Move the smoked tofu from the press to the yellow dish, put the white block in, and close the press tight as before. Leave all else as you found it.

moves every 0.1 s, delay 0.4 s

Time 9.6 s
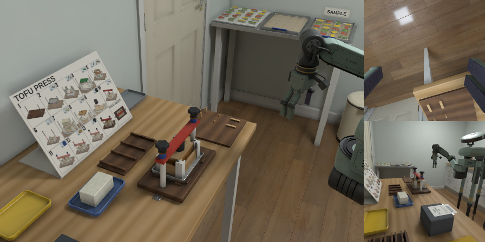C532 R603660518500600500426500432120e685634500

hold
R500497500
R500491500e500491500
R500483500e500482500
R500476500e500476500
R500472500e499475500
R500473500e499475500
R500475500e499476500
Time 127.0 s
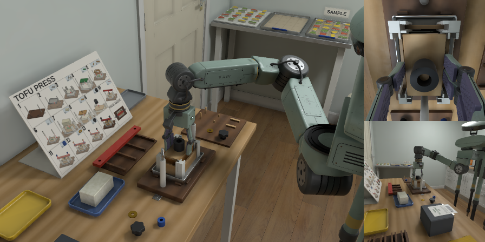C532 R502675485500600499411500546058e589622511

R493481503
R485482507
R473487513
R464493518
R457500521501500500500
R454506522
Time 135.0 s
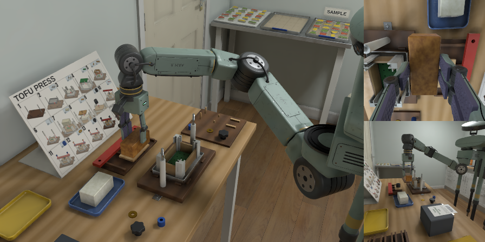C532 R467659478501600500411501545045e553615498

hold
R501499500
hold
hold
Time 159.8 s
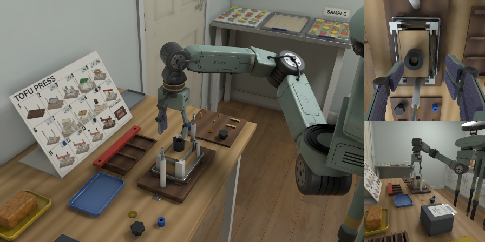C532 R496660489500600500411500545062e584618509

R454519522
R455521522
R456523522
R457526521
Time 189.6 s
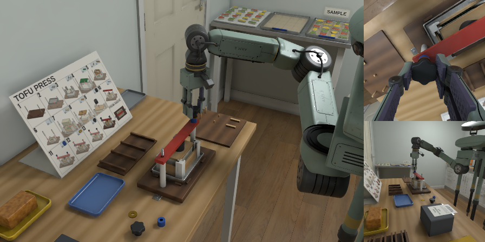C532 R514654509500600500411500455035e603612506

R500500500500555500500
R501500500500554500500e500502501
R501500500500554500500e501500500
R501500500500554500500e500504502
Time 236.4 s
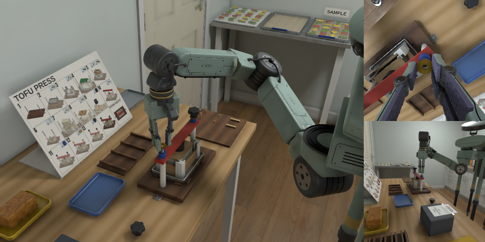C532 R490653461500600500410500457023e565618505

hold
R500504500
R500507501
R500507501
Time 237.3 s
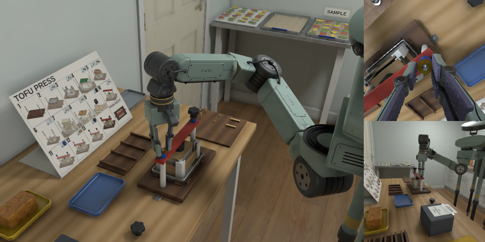C532 R490657462500600500409500458023e565620506

hold
R500490500
R499482498500499500519
R497480491500495500500
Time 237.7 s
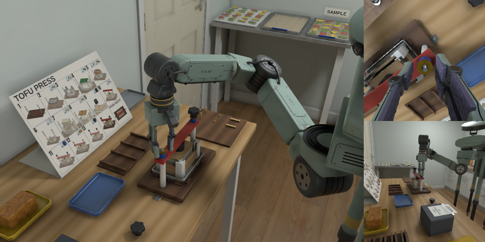C532 R490657461500600500409500458035e565621506

R494484482501490500500
R490492471500486500500
R486499462500483500500
R485507460500482500500
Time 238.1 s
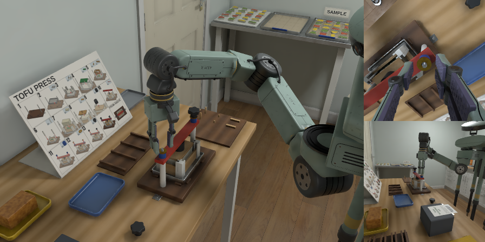C532 R490653461500600500410500456037e565619505

R485512459500481500500
R486517461500481500500
R487521462500481500500
R488526465500481500500
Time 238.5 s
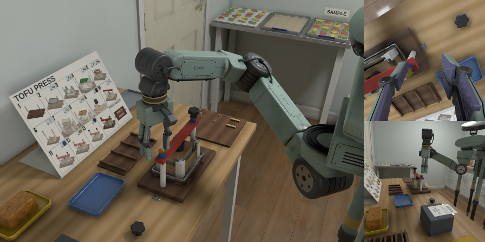C532 R485650448500600500421500439054e556617501

R489530468499481501500
R490534473499481501500
R492537478500481500500
R494540483500482500500
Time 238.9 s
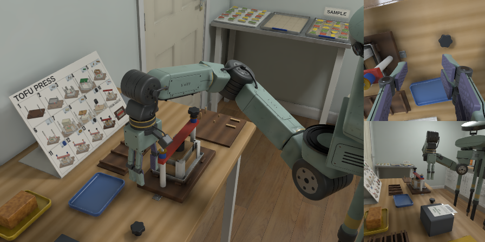C532 R479658432500600500441501419054e543620494

R496539488500483500500
R498532493499486501500
R499522497499490501500
R500511499
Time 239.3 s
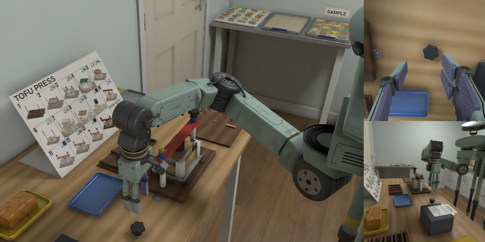C532 R475672421500600500465500406054e533627489

R500504500
R500500501500500500500
hold
hold
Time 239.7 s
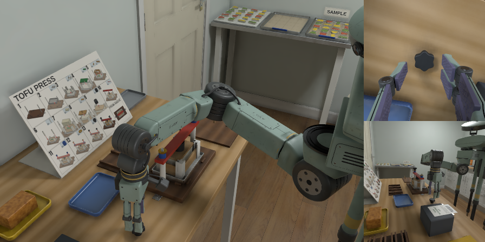C532 R474684419500600500482500402054e530635489

R499509500
R499517500
R500521499
R500520500
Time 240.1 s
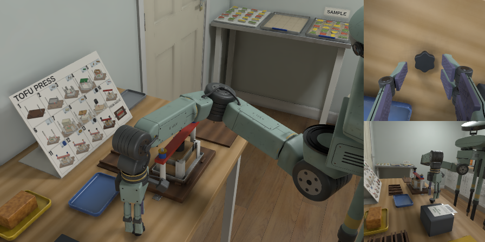C532 R474684419500600500482500402054e530636489

R500515500
R500508500
hold
hold
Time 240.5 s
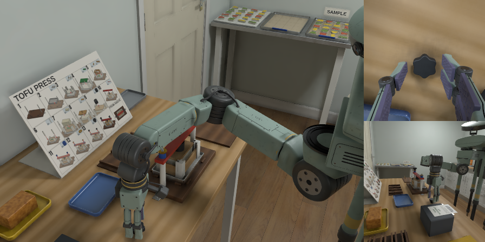C532 R474691419500600500482500402054e530638490

R500500500500501500470
hold
hold
hold
hold
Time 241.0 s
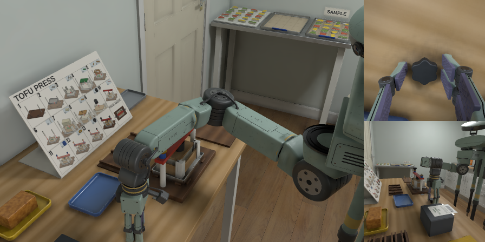C532 R474694419500600500482500402054e530640490

hold
hold
hold
hold
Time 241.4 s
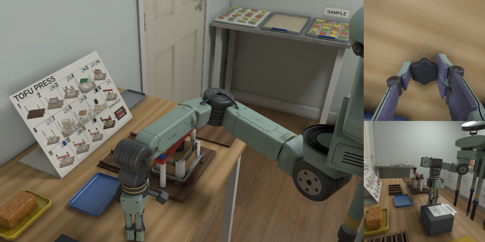C532 R474694419500600500481500402036e530640490

hold
R500490500500499500500
R500477501500497500500
R501463504501495500500
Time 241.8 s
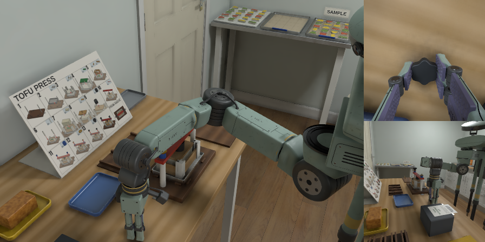C532 R474694419500600500481500402035e530640490

R503456508501493500500
R505451514500492500500e513467503
R507452520500492499500e520463506
R510455527500492499500e523471510
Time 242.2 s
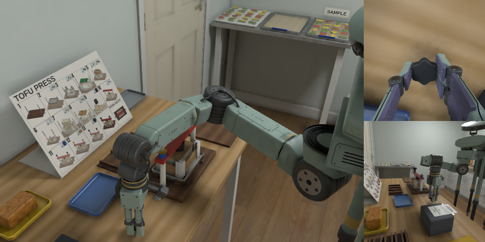C532 R474688419500600500484500401035e530638490

R512458533500492500500
R513464538500492500500
R514469541500492499500
R516474545500491499500
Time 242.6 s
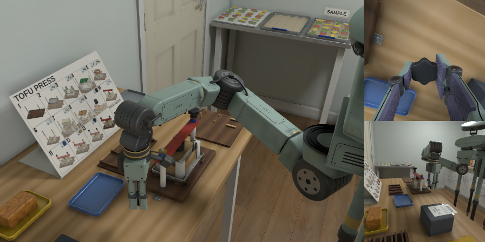C532 R477668426500600500495500400035e535626491

R516480546501492500500e536487515
R515487544501493500500e537486513
R514493539501494500500
R509503527500495499500
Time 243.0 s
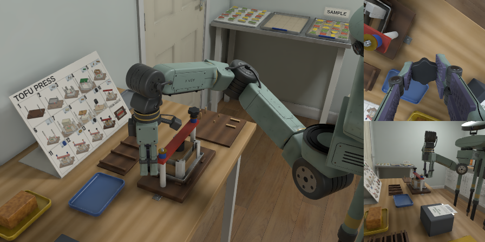C532 R483654442500600499507499400035e546621497

R505510516
R502511506
R501509501
R500508500
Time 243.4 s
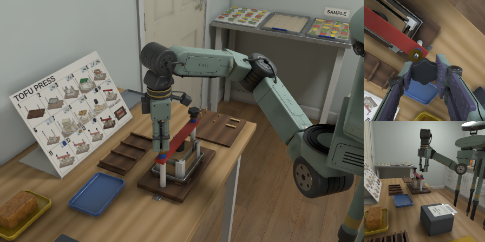C532 R489649459499600500517500401035e560618503

R500507500
hold
hold
R500501500500515500500
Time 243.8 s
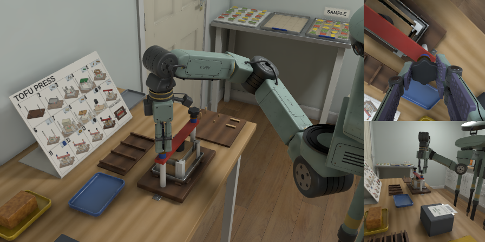C532 R490653461500600500519500402035e563621505

R500501500500531500500
R500501500500545500500
R500501500500551500500
R500501500501554500500e511476493
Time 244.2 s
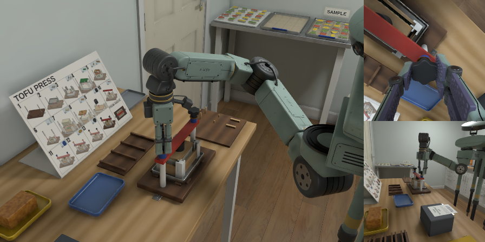C532 R490654461500600500517500402035e563622506

R500501500501554500500
R500501500500555500500e504491497
R500501500500555500500e501498499
R500501500500555500500e499501500
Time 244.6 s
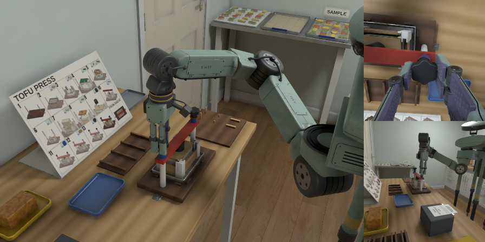C532 R490654461500600500455500411035e566617504

R500501500500554500500e501497499
R500501500500553500500e499500500
R500501500500555500500e498503501
R500501500500555500500e498502500
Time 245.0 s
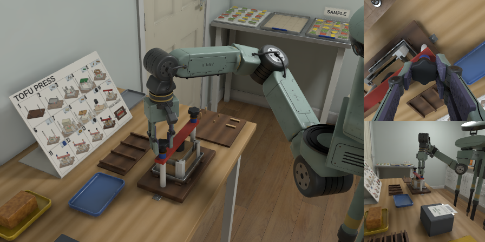C532 R490654461500600500405500469035e568611503

R500501500500555500500e499501500
R500501500500555500500e500499499
R500501500500555500500e498503501
R500501500500554500500e500498499
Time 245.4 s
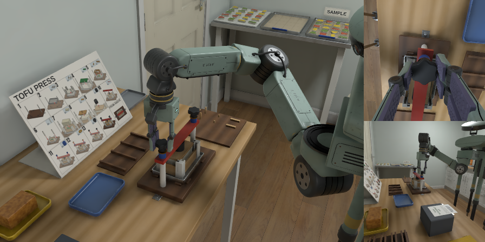C532 R490654461500600500410500543035e568611503

R500501500500554500500e499501500
R500501500500554500500e500498499
R500501500500555500500e499501500
R500501500500554500500e500500500
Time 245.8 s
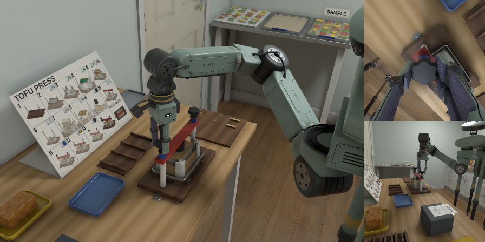C532 R490654461500600500466500594035e568611503

R500501500500555500500e498503501
R500501500500554500500e500499500
R500501500500554500500e500500500
R500501500500555500500e499503501
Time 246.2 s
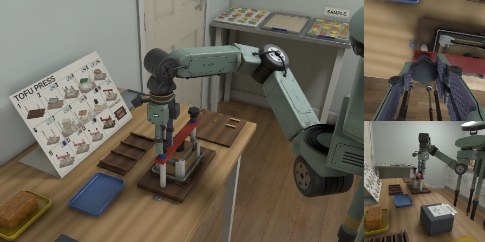C532 R490655461500600500541500591035e568611503

R500501500500555500500e500502501
R500501500500554500500e500500500
R500501500500553500500e501499500
R500501500500541500500
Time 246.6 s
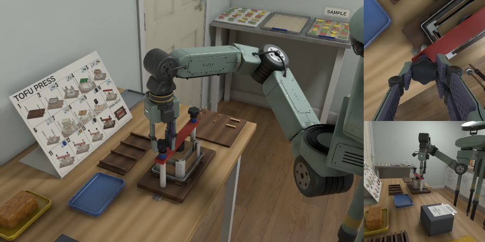C532 R490655461500600500593500536035e568611503

R500501500500527500512
R500501500500513500500
hold
hold
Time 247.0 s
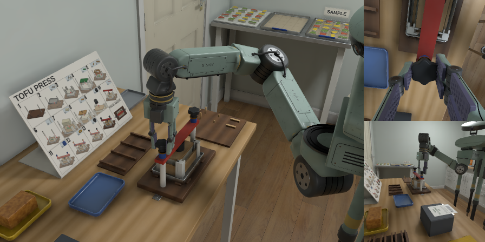C532 R490655461500600500593500464035e568611503

hold
hold
R500500500500485500500
R500500500500468500500
